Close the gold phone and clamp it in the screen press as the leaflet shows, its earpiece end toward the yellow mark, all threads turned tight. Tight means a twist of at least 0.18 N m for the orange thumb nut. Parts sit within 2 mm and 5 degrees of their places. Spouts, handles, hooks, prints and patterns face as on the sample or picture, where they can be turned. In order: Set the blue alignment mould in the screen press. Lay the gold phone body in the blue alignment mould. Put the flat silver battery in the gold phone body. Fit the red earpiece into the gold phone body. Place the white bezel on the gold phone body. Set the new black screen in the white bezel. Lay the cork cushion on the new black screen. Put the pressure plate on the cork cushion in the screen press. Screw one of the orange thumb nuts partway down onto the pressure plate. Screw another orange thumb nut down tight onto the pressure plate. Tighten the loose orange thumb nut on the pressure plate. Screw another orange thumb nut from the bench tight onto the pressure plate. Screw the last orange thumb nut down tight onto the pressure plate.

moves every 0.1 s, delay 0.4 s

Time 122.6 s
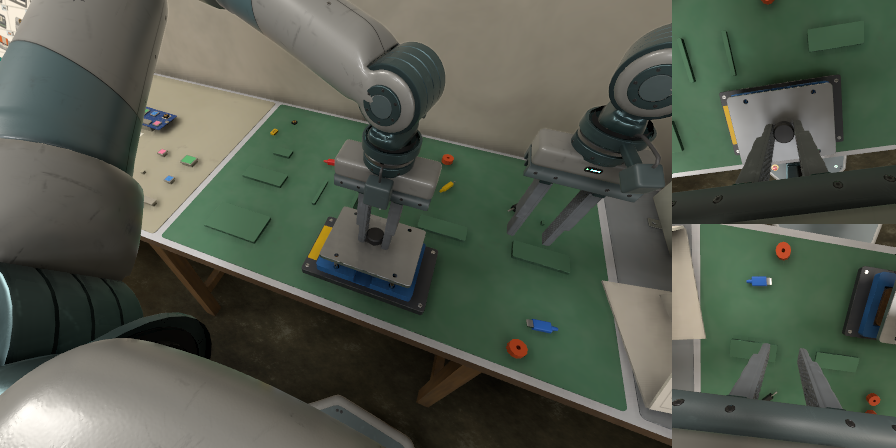C552 R580606325500600500407500536043e639520266 L517611325500600500593500464029e447518364

L500509498
L500507498
L500505498
L500503498
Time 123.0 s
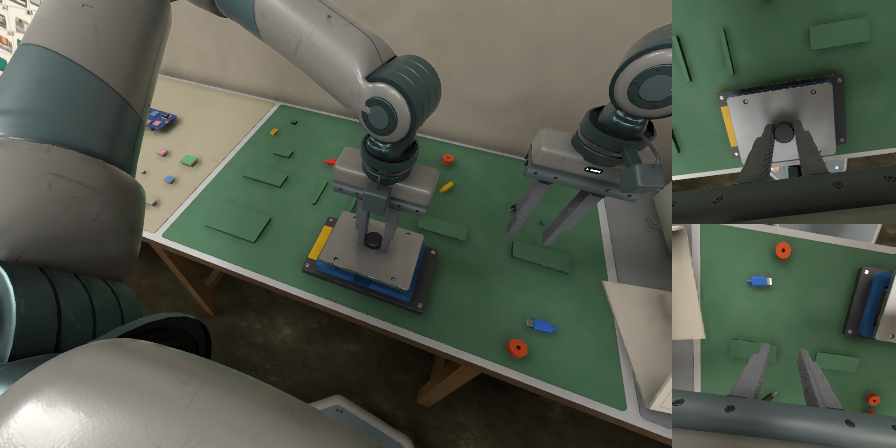C552 R580606325500600500407500536043e639520266 L517615325500600500593500464029e447521364

L500503498500499500500
hold
hold
hold
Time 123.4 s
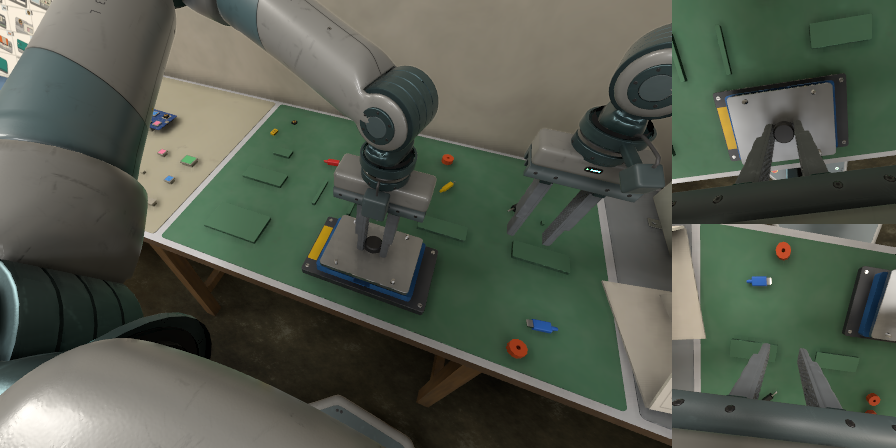C552 R580606325500600500407500536043e639520266 L517616325500600500593500464029e448522365

L499500499
L499499499
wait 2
L499500499
L499501499
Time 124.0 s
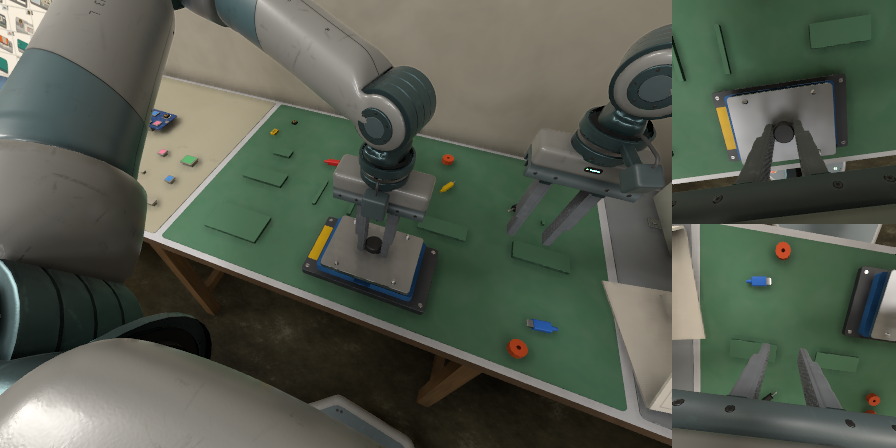C552 R580606325500600500407500536043e639520266 L517616325501600500593499464029e447522365

hold
hold
hold
L500499499
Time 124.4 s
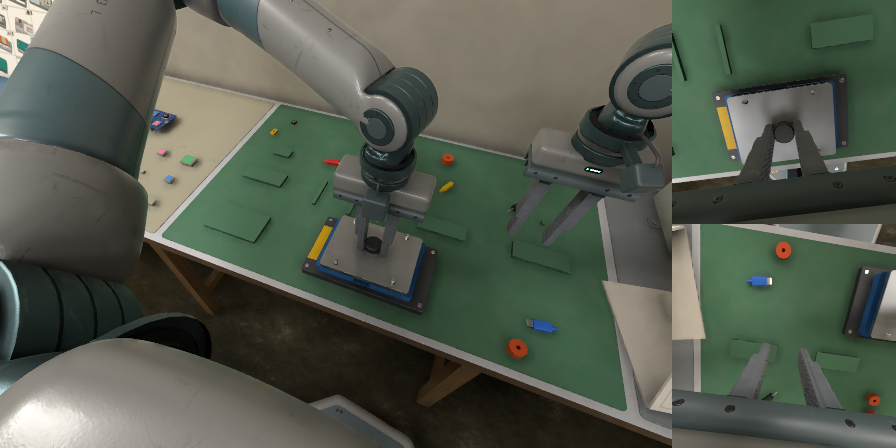C552 R580606325500600500407500536043e639520266 L517617325500600500593500464029e448522365

hold
hold
L500499499500500500510
L500499499500500500509
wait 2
L500498499
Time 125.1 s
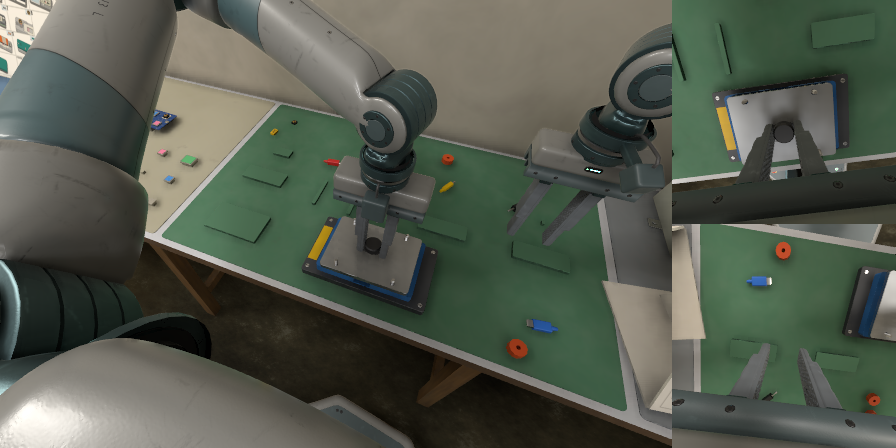C552 R580606325500600500407500536043e639520266 L517617325500600500593500464040e448523365

L500496499
L499489499
L499480500e494486496
L498473506500498500500
L497470516500495500500
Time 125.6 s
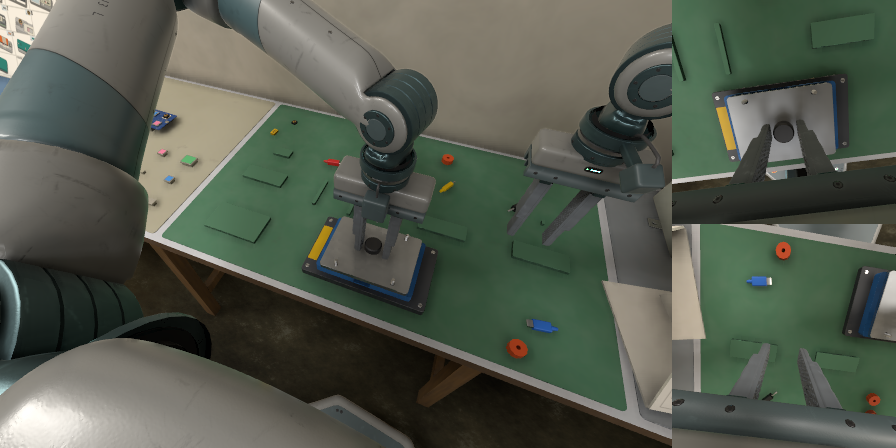C552 R580606325500600500407500536043e639520266 L517617325500600500593500464038e448523365

L495475530500491500505
L492484547500486500500
R497499502 L490492559500482500500e465506498
R492500508500498500500 L488497567500480500500e467509498
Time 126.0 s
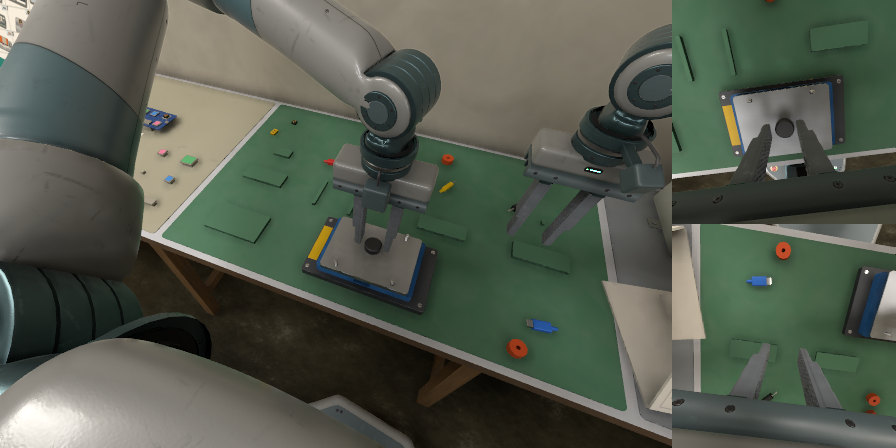C552 R580606325500600500407500536043e639520266 L517609328500600500594500467038e445518363

R483500518500496500500 L487498570501479500500e472509498
R472501530500493500500 L487499570501479500500e477510499
R462501541500490500500 L487499571501479500500e484511500
R456501548500488500500 L488499571501479500500e488508500
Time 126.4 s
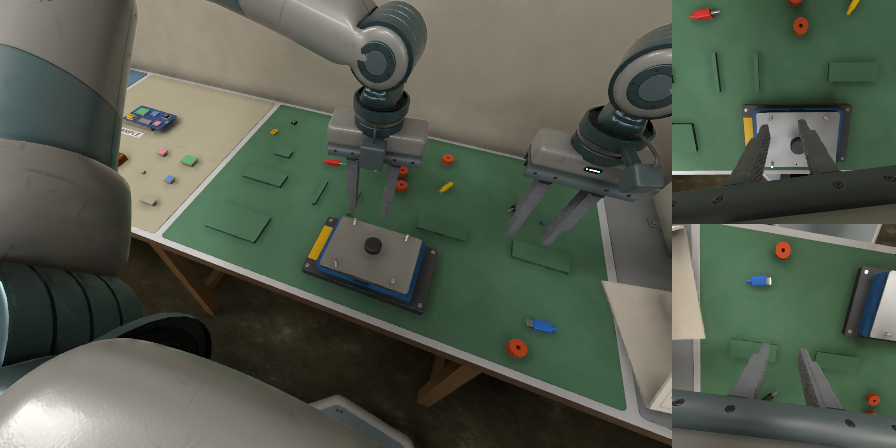C552 R579606326500600500407500536043e638520267 L514606343500600499599500483043e434519362

R453501551501488500500 L488499571501479500500
R452502552501488500500 L488499570501479500500
R452501553501487500500e445513545 L488499570501479500500
R452502553501487500500e441513543 L488499571501479500500
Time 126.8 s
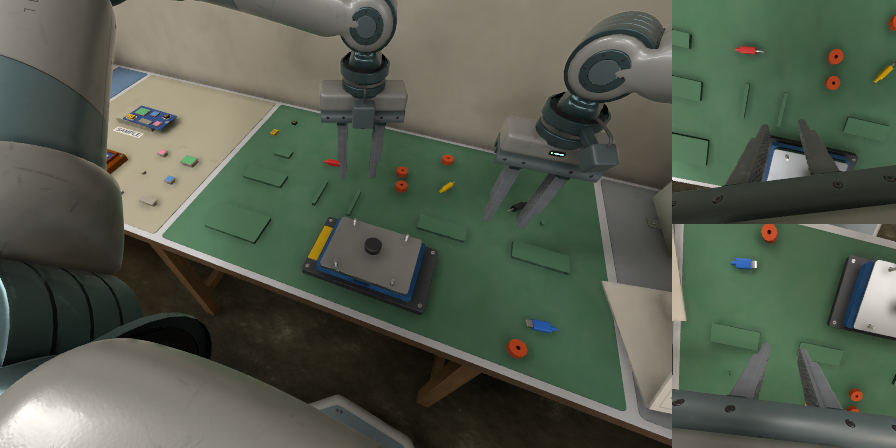C552 R569607337500600499404500527043e628521279 L510606366500600499600500506043e427522362

R453502553501487500500e439515540 L489499569501479500500
R453503551501488500500e438518536 L490499567501480500500
R459507545501489500500e443520530 L492498558502482501500
R468514535501492500500 L494498544502486501500
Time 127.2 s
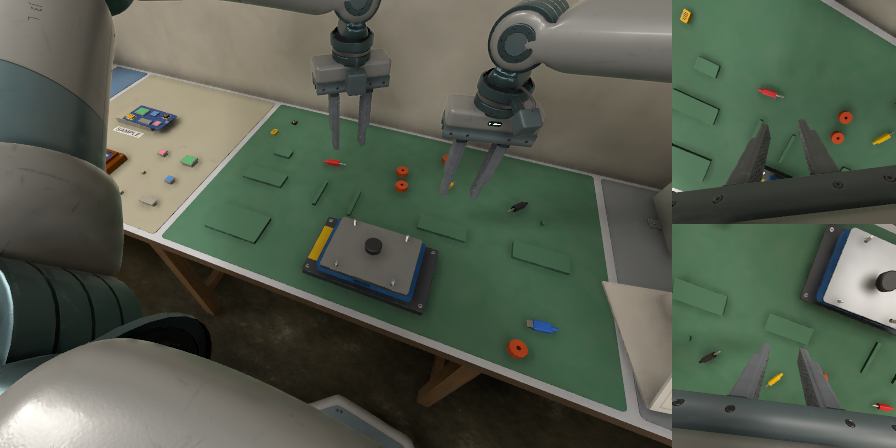C552 R552608356500600499401500511043e611525293 L506606392500600499595500532043e426524362

R480521523502494500500 L497499527
R490527511 L499498513501496500500
R496526504 L500498505
R499522500501500500500
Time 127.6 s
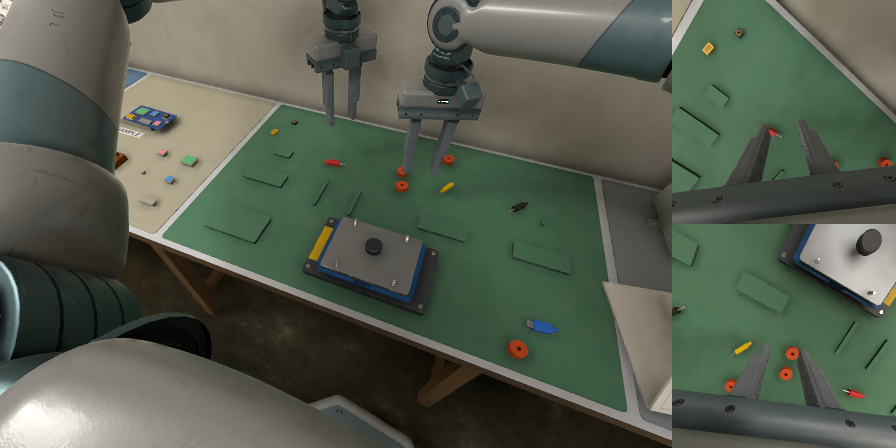C552 R540610369500600499400500501043e593531303 L503606408500600499588500548043e431527363

R500514499
R500508499
hold
hold
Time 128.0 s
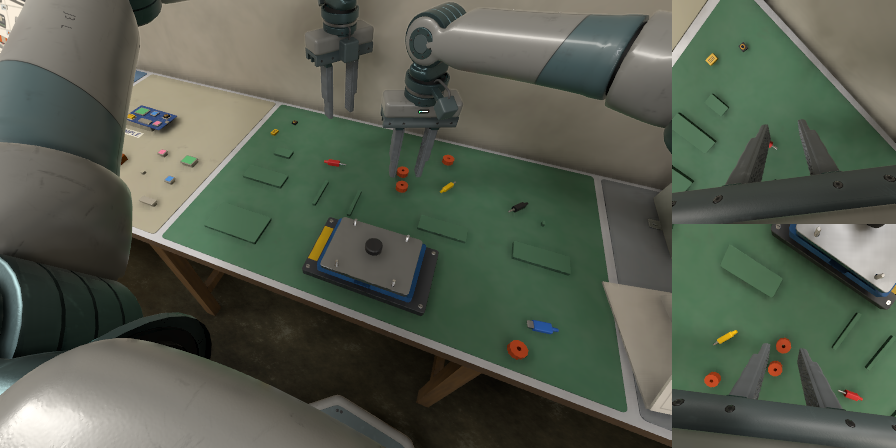C552 R537618373500600500400500498043e589537306 L502606412500600499586500551043e432527364

hold
hold
hold
R501498498 L501498498
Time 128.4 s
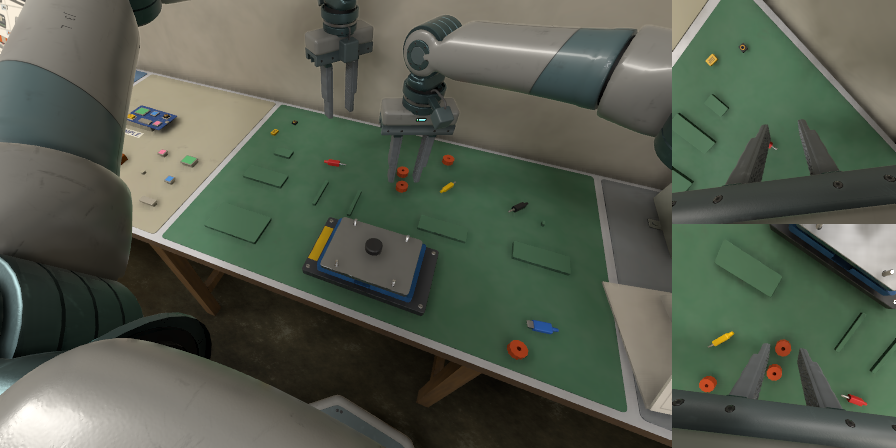C552 R537621373500600500400500498043e589538306 L502606412500600500586500551043e432527364

R502498498
hold
L501498498
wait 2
R500502499
R500505499
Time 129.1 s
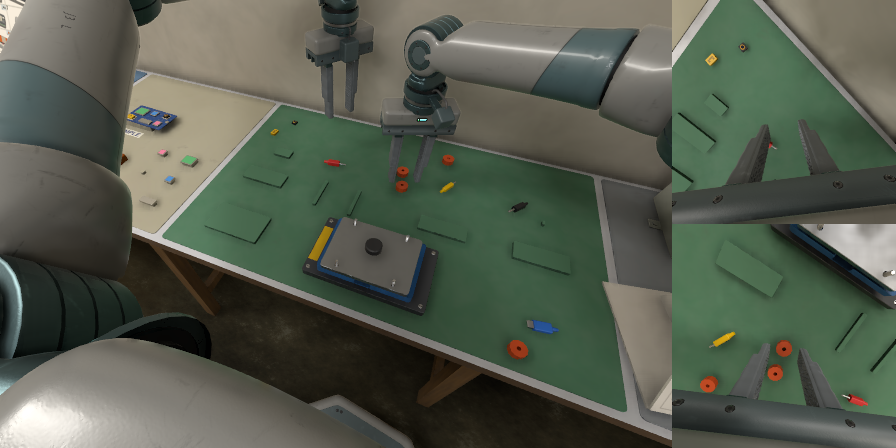C552 R538621372500600500400500498043e589538306 L502606412500600500586500551043e433527364

R500510498
R500513498e497509502
R500515498e497510502
R500515498e496511503
R500513499e496508502
R500509499e497509502
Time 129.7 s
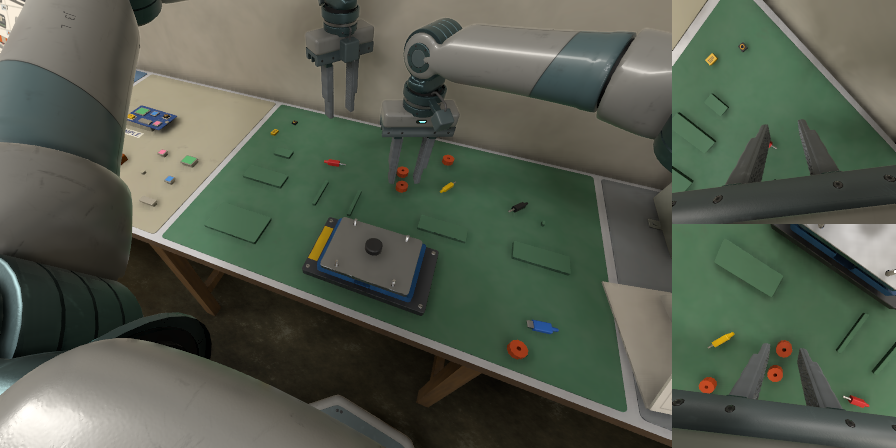C552 R538623372500600500400500498043e589540306 L502606412500600500586500551043e433527364

Re497507502
hold
R501500499
R501499499500500500476
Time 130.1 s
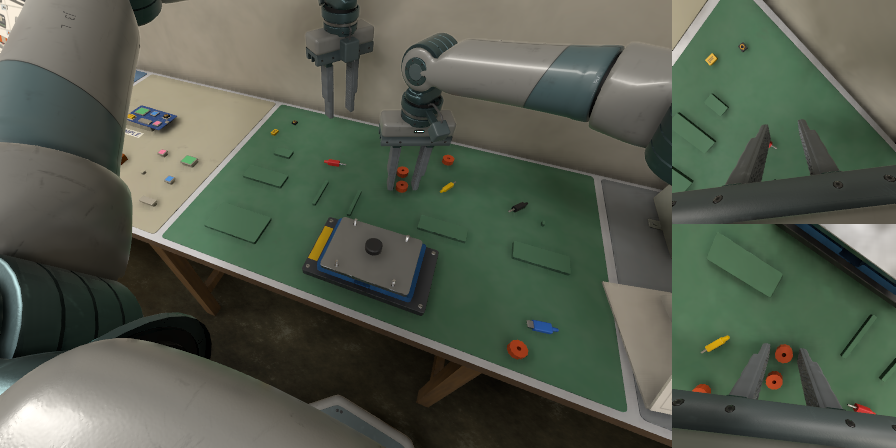C552 R537628372500600500400500498043e589542306 L502606412500600500586500551043e433527364

hold
hold
R500499498
hold
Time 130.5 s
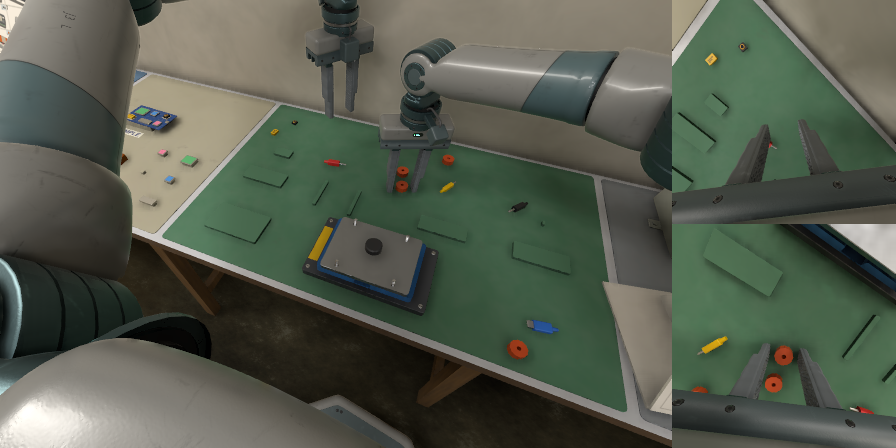C552 R537628373500600500400500498025e589543306 L502606412500600500586500551043e433527364

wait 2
R500496499
R500492499
R500482499
R501472498e499486499
R501461498e498478498
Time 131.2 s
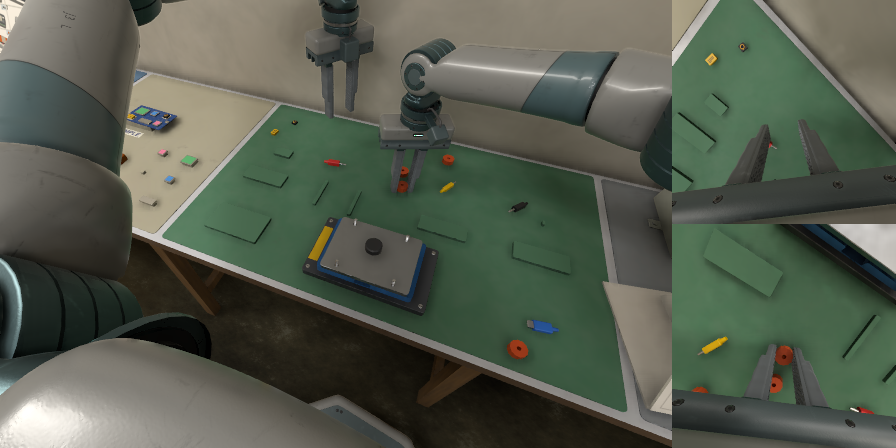C552 R537628372500600500400500498024e589543306 L502606412500600500586500551043e433527364

R500456497500499500500e499475496
R499458490500494500500e503476495
R498464479500488500500
R497475463500477500500
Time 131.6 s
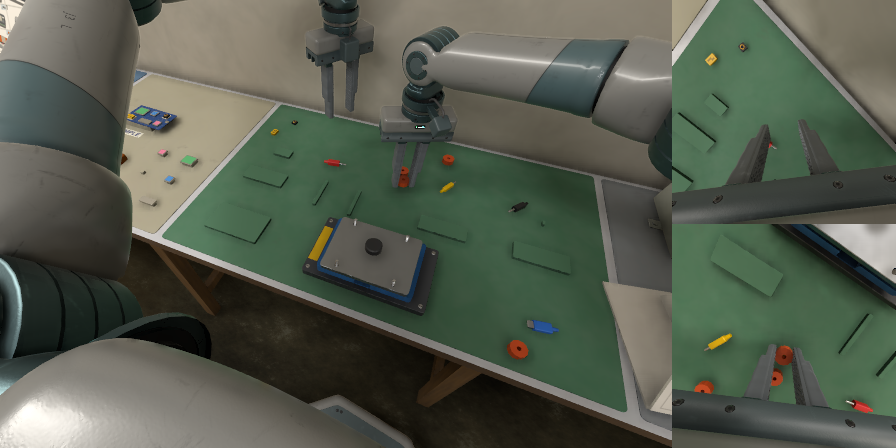C552 R538621372500600500400500498024e589538306 L502606412500600500586500551043e433527364

R496485448500468500500
R495492437499460500500e532490484
R494496432499457500500e531493484
R493499430499456500500e528495485
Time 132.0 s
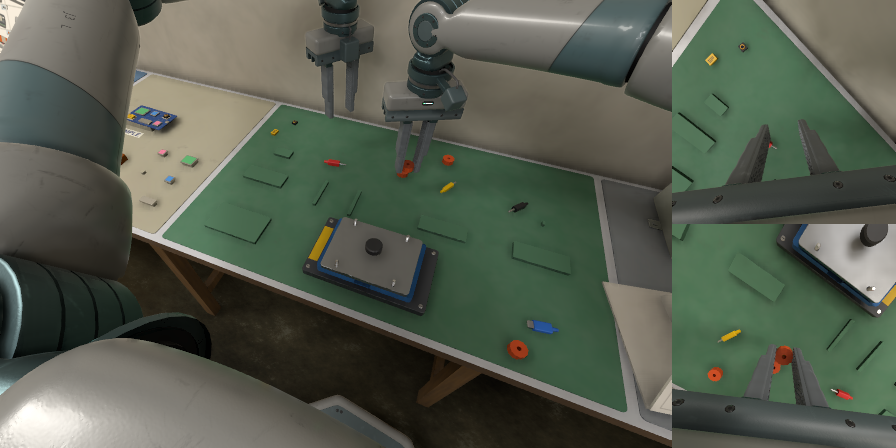C552 R537609365500600501402500482024e593530303 L502606412500600500586500551043e433527364

R493502433499457500500e525499487
R494507444499464500500e519504491
R496512457499473500500e513508495
R498514473499484500500
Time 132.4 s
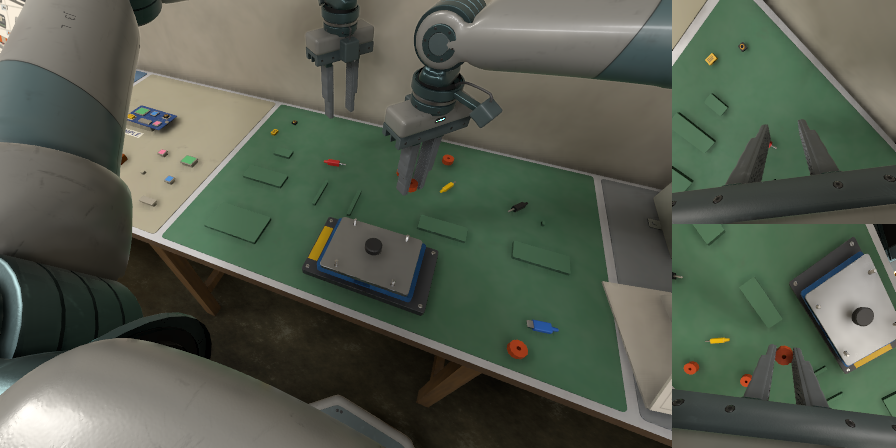C552 R535608345500600501420501440024e603526298 L502606412500600500586500551043e433527364

R499513486
R499508494499497500500
hold
hold
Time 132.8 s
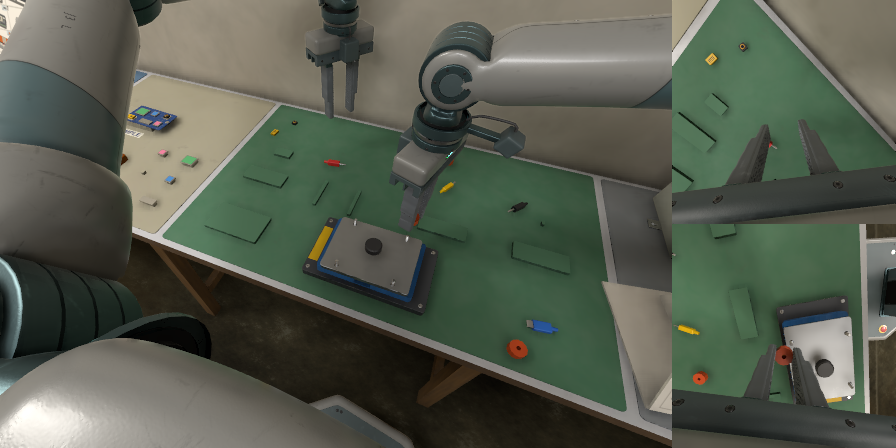C552 R534611332500600501441501420024e609527295 L502606412500600500586500551043e433527364

hold
hold
R501500499
R501502498
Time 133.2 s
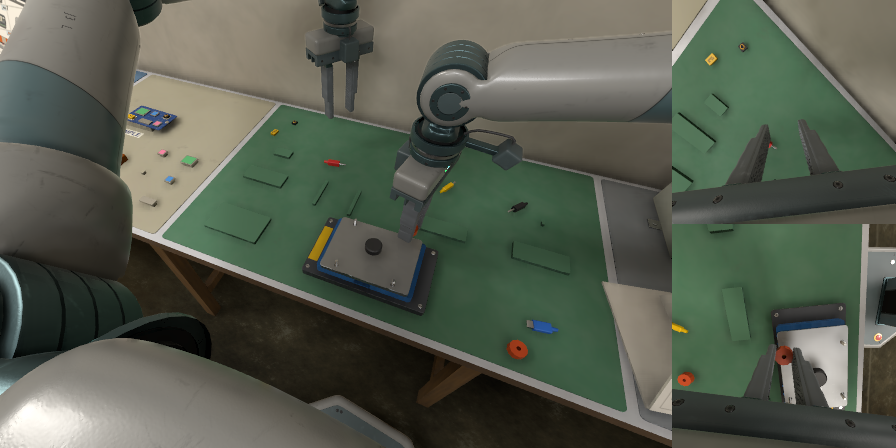C552 R534613331500600500442500419024e609529296 L502606412500600500586500551043e433527364

R501504498
R500505498
R500506499
R500506499
R500507499
R500506499
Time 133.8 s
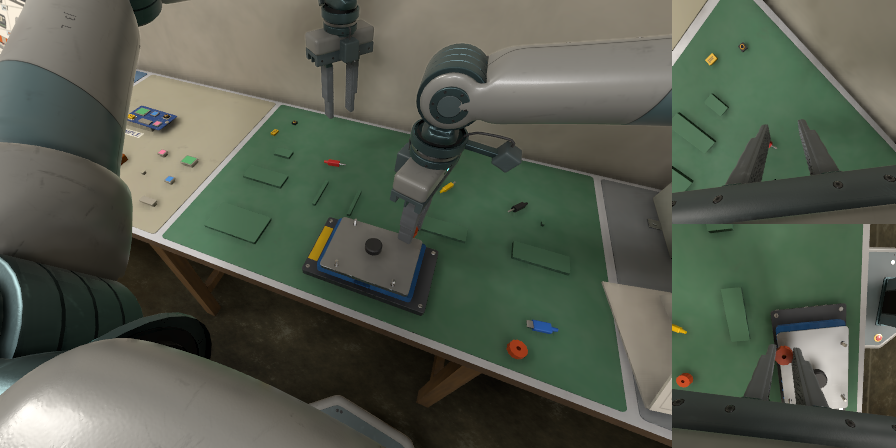C552 R534615331500600500442500419024e609530296 L502606412500600500586500551043e433527364

R500505499
R500504499
hold
hold
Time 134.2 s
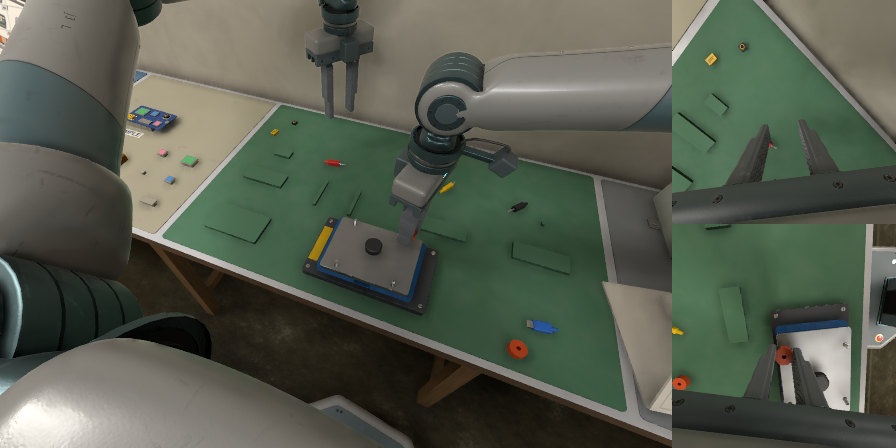C552 R534617331500600500442500419024e609531296 L502606412500600500586500551043e433527364

hold
hold
R500499499501523501500e500497499
R500499499501546501500
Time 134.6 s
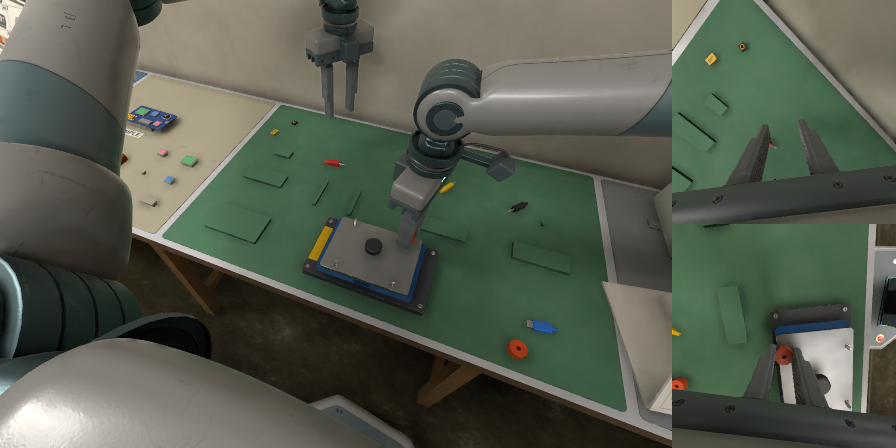C552 R534618331500600500442500419024e609532296 L502606412500600500586500551043e432527364

R500499499500565500500e498491499
R500499499500572500500
R500499499500574500500e497488499
R500499499501575500500
R500499499501576500500
